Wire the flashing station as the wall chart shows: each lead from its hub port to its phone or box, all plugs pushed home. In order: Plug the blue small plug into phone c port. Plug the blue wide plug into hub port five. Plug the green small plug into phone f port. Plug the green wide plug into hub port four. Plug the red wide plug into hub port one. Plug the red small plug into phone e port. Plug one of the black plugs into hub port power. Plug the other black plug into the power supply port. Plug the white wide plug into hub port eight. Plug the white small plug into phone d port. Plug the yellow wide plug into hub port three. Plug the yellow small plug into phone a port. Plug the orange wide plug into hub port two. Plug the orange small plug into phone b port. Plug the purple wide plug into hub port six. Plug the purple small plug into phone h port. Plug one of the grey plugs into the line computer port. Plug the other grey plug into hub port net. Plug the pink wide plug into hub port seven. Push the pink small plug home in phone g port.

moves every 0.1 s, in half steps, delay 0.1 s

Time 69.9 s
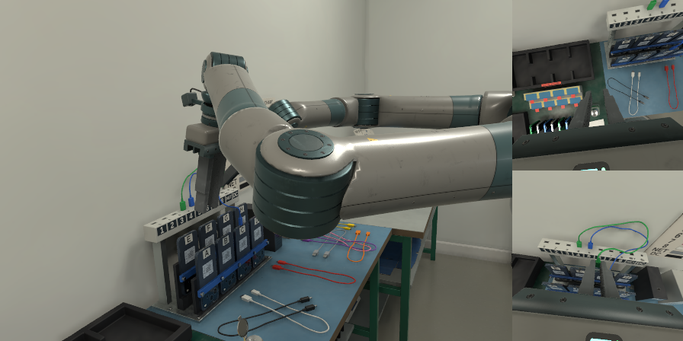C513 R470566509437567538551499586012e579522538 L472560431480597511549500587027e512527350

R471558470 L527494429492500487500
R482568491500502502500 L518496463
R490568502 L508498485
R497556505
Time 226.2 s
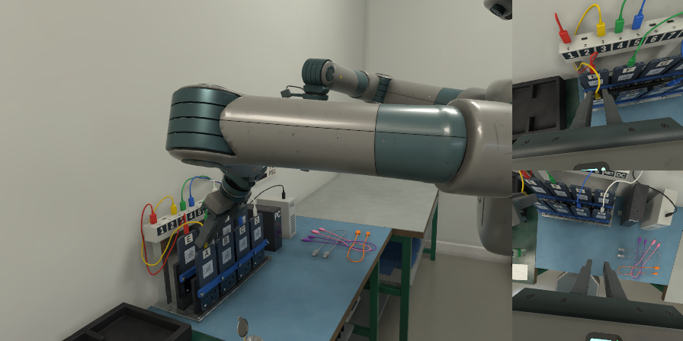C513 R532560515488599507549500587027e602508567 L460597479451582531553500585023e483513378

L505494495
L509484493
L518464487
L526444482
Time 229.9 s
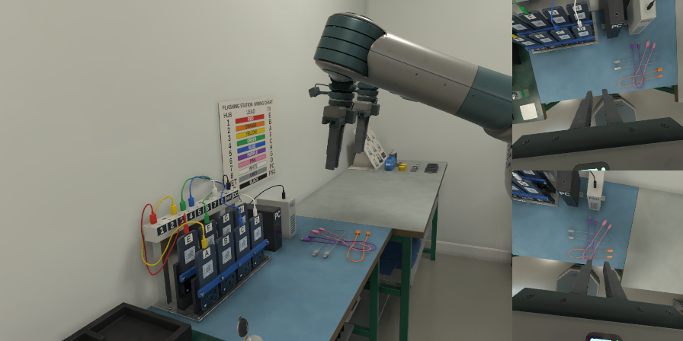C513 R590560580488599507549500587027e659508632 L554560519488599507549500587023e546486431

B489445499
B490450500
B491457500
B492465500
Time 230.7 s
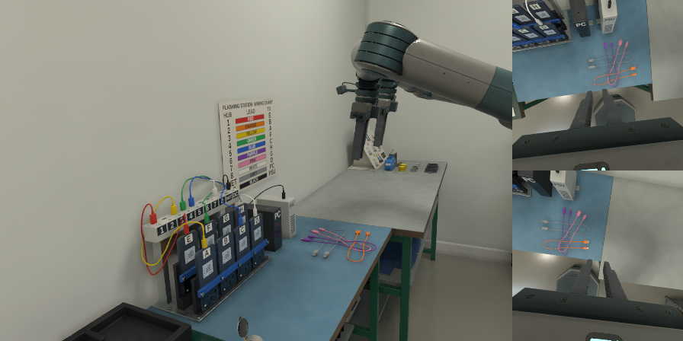C513 R611560605488599507549500587027e680508657 L576560543487599506549501587023e567486455

hold
hold
hold
hold
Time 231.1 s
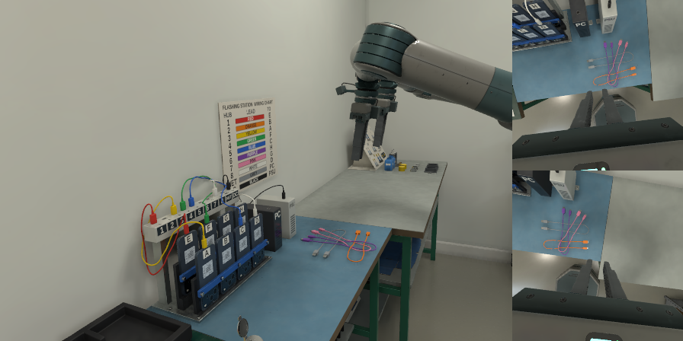C513 R610560604488599507549500587027e680508657 L575560543488599507549500587023e567486455

hold
hold
hold
R504504512503500504519 L505510505497490496506
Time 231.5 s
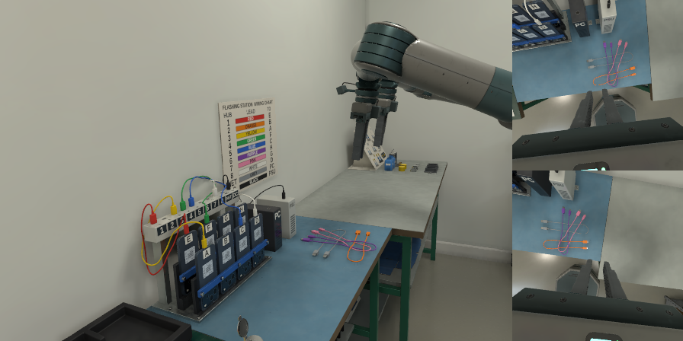C513 R611560604488599507550500587027e680508657 L575560543488599507550500587023e567486455

R509512531503498506500 L511524517496478488500
R516526562506496511500 L518546538493458479500
R522538592509496517500 L525566557491440469500
R526548613512494522500 L531584572492426459500e485564587
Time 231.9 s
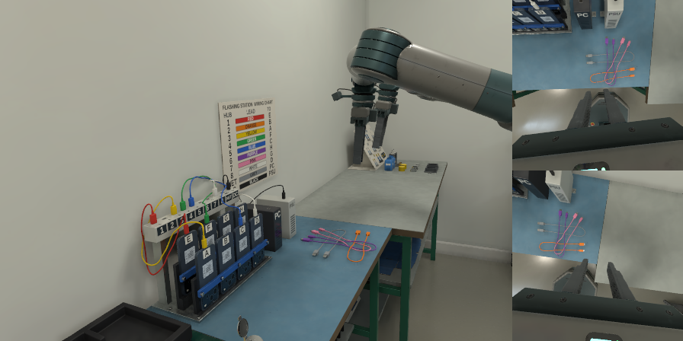C513 R612563611483598509548500588046e685510659 L577565547495600502535499594029e567488460

R529552623514494524500 L535592582495418454500e486574577
R530554627514494526500 L536594586501414453500
R530552625514494526500 L534594588507412452500
R527548621514494524500 L532592590515412453500
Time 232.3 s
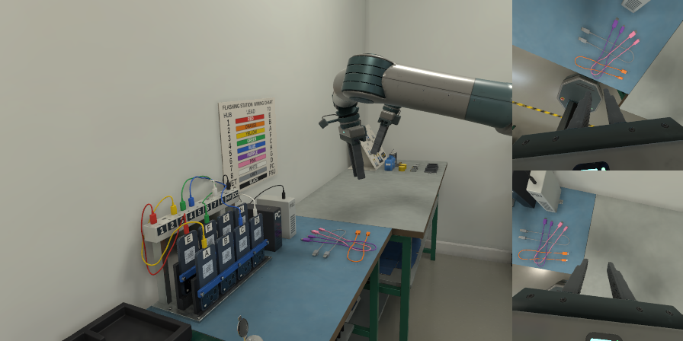C513 R616573633469594515545500589046e705519667 L583581561521598503486500599029e564499474

R526544611512494522500 L529592595521412454500
R520534588511496519500e594526504 L525590597528410459500
R516522560508496515500e565514500 L519590598533410463500e488598478
R509510531e533506501 L516590593536416468500e493586479
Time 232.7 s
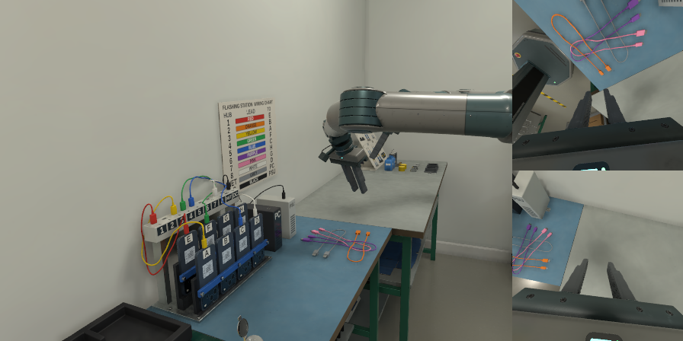C513 R620581653456587520542500591046e730526669 L588600581537586535432500573029e561521474

L513590583536424474500
L512594563529442481500
L511598543522460486500
L507600521513478494500
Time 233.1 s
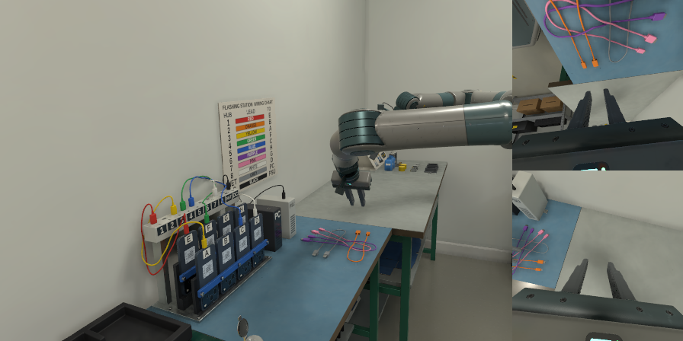C513 R621581654454587521541500591046e732527669 L589615593530574560411500545029e561530473

L505596505
L504576497504496501500
L503554495
L501528496
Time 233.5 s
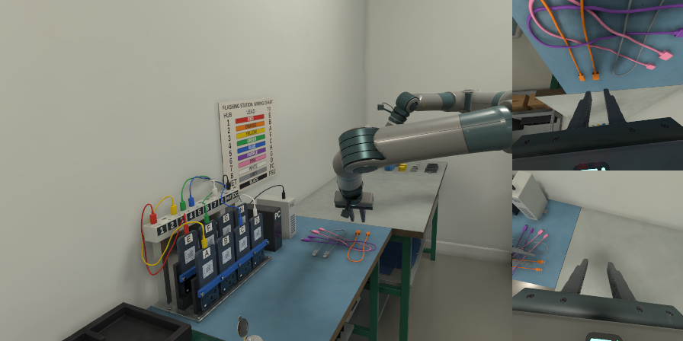C513 R621581655454587521541500591046e732527669 L590632594527571565408500538029e562543476

L502510498
hold
hold
L502504498
L502512498500502500500
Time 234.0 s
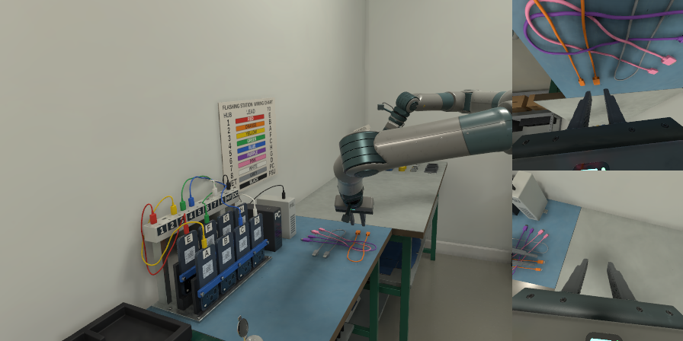C513 R621581655454587521541500591046e732527669 L590633594527571565408500538029e562544476

L502524500
L500530500
L502532498502502500500
L502528498
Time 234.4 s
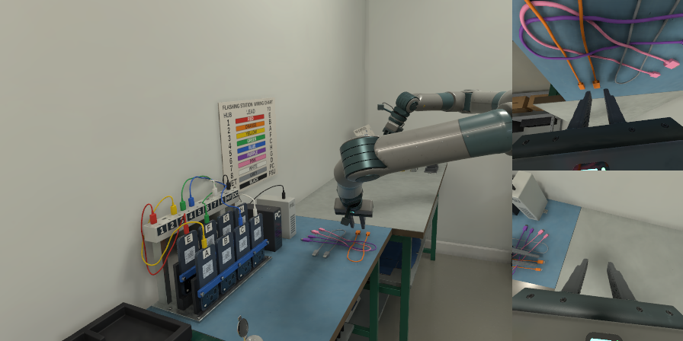C513 R621581655454587521541500591046e732527669 L590638595528571565408500539029e563549477

L502522498
L502514498
L502508498
hold
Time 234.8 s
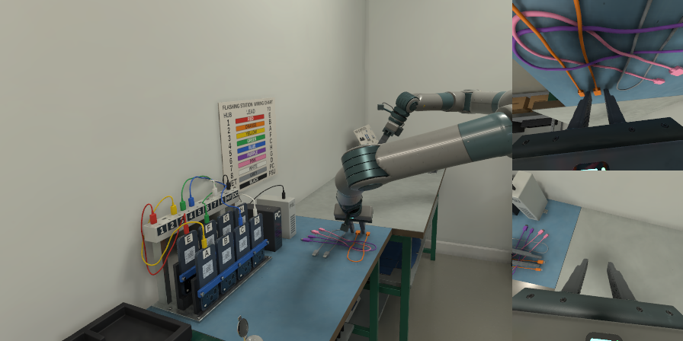C513 R621581654454587521541500591046e732527669 L590641595528570565408500540029e564553476

hold
L502498498500500500471
hold
hold
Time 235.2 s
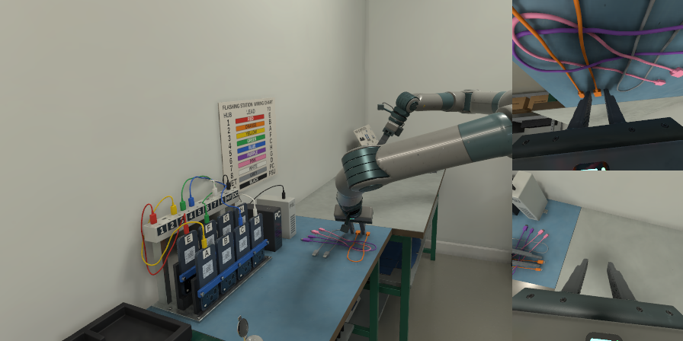C513 R621581654454587521541500591046e732527669 L590642595528570565408500540016e564553476

hold
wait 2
L502490498
L502478498
L502454498e492462503
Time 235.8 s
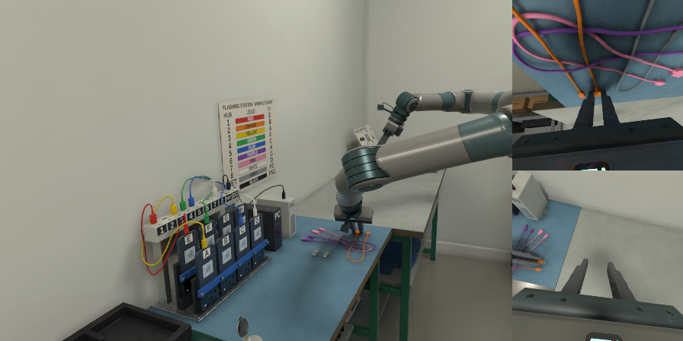C513 R621581654454587521541500591046e732527669 L590642595528571565408500540016e564553476

L502432498498502500500
L504412497496510503500
L505402495491520505500
L511404494482538513500
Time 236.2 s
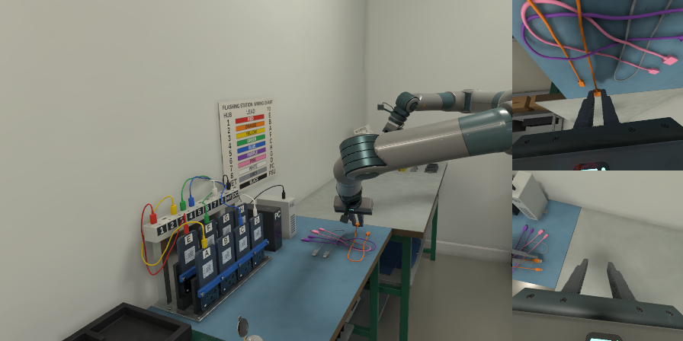C513 R621581654454587521541500591046e732527669 L590630595529572563409500542016e562542476

L515410492473558520500
L519414489468576527500
L518418487467586534500
L514418488468592539500
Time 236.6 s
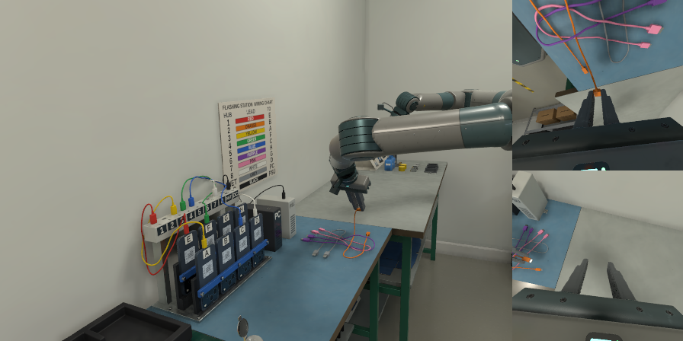C513 R621581654455587521541500591046e732527669 L592615593537584539430498571016e564530488

L510418488473594545500e549408620
L507418491479592550500e553402607
L503418493486592553500e554400589
L500416498494592554500
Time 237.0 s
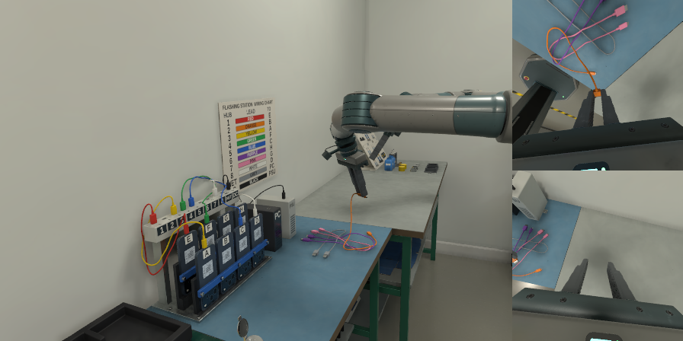C513 R621582655455587521541500591046e732527669 L594602592529595510472498596016e570518502

L498416502500592553500
L499416506508592551500
L500414510516592550500
R499498496 L502412514523590545500
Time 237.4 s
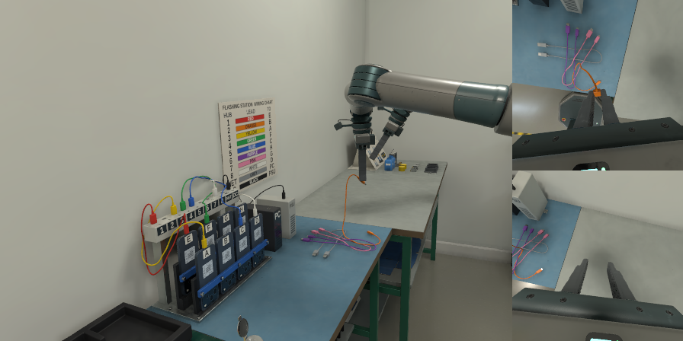C513 R621581655454587521541500591046e732527669 L594588593499600502527499596016e577502510

R499500492500498500500 L507410517529588540500e499434456
R494508477501492504500 L509402517530580534500e493442444
R487518455503482508500 L508388515526566526500e492444438
R478534423504468514500 L507370509519546517500e502442445
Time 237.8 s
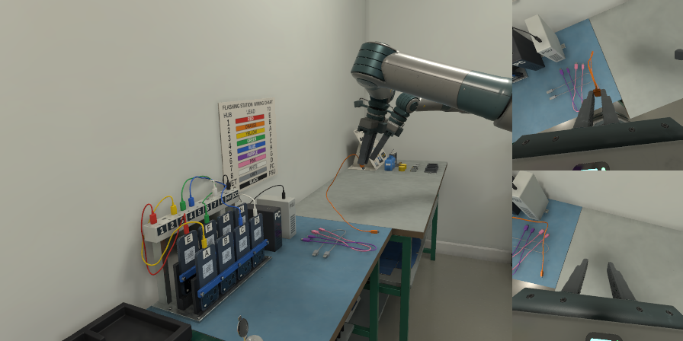C513 R620582653454586520540500592046e732527669 L594573596480595523573499568016e577489503

R469548392505456517500 L505354503511526508500e511438456
R463558370505446521500 L504342499505512503500e521434468
R460562361504442524500 L502336500e529434477
R462560360502442524500 L502340498e532436485
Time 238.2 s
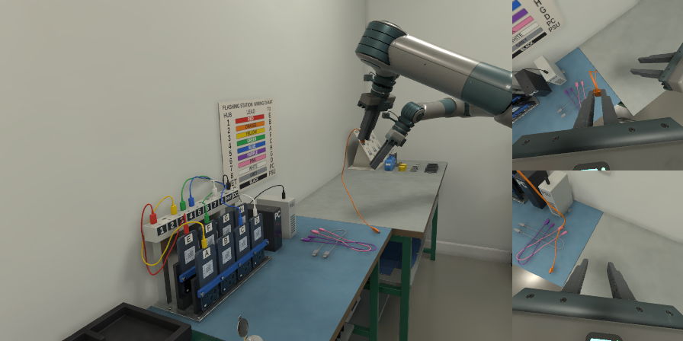C513 R615591635441580508513500599046e729534668 L595545598479591536586500551016e580474493

R465556368499446522500 L502352498e533444491
R475542395497458519500 L501384496e528458496
R484530424498470512500 L501418496
R491516457499482508500 L501454496
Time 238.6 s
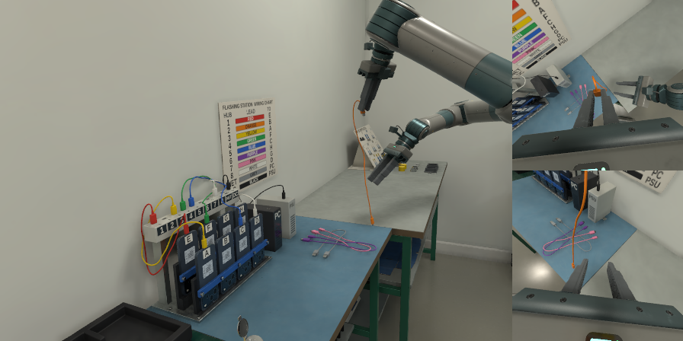C513 R609600615432573491486500599046e725540668 L595523598479591536586500551016e585467492

R495506481499492504500
hold
hold
hold
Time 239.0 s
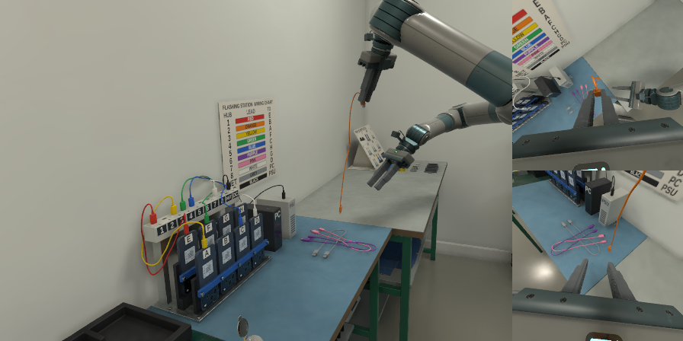C513 R608602610431571485479500598046e724542668 L595518598479591536586500551016e586465492

R501498496
hold
hold
hold
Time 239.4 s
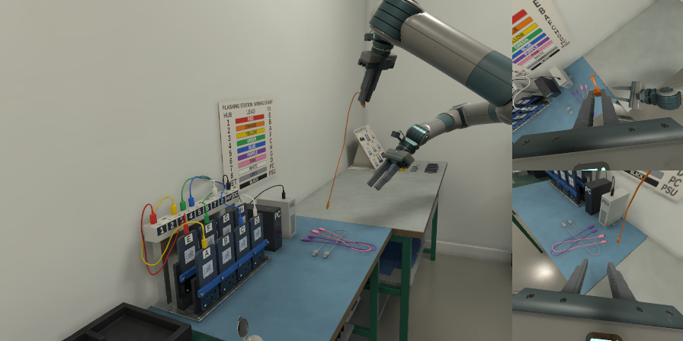C513 R608602610431571485479500598046e724542668 L595518598479591536586500551016e586465492

hold
hold
hold
hold
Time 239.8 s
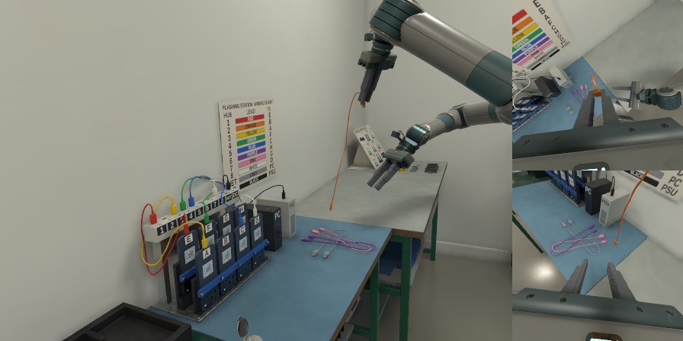C513 R608602610431571485479500598046e724542668 L595518598479591536586500551016e586465492

hold
hold
hold
hold
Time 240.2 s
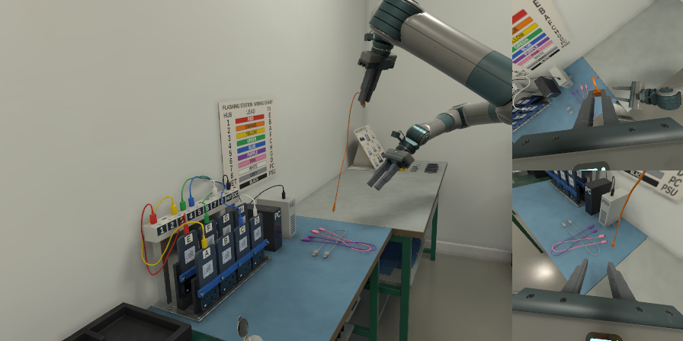C513 R608602610431571485479500598046e724542668 L595518598479591536586500551016e586465492

hold
hold
hold
hold
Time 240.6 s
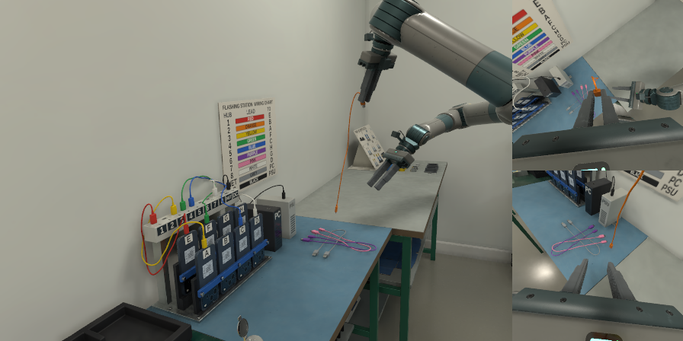C513 R608602610431571485479500598046e724542668 L595518598479591536586500551016e586465492

hold
hold
hold
hold
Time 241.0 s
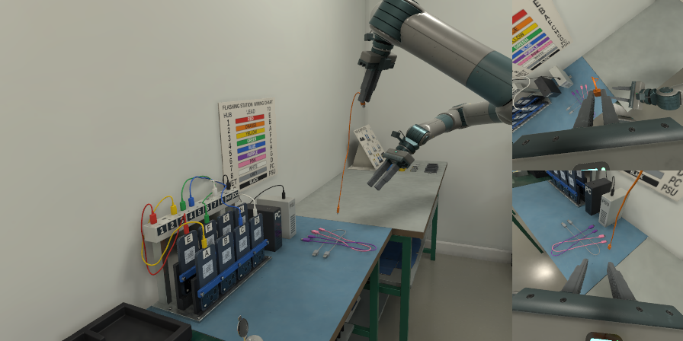C513 R608602610431571485479500598046e724542668 L595518598479591536586500551016e586465492

hold
hold
hold
hold
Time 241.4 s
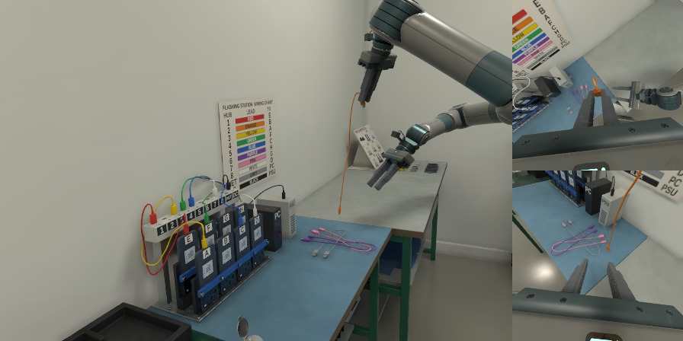C513 R608602610431571485479500598046e724542668 L595518598479591536586500551016e586465492

hold
hold
hold
hold
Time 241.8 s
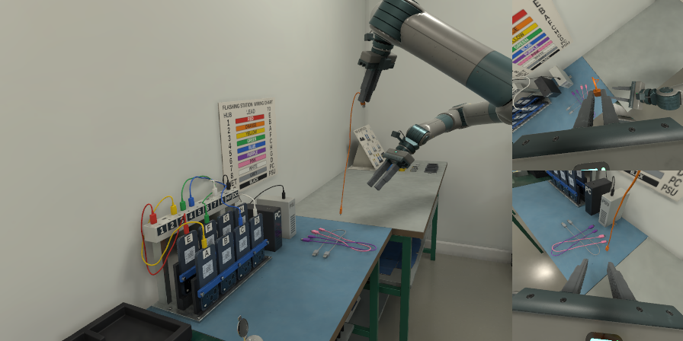C513 R608602610431571485479500598046e724542668 L595518598479591536586500551016e586465492

hold
hold
hold
hold
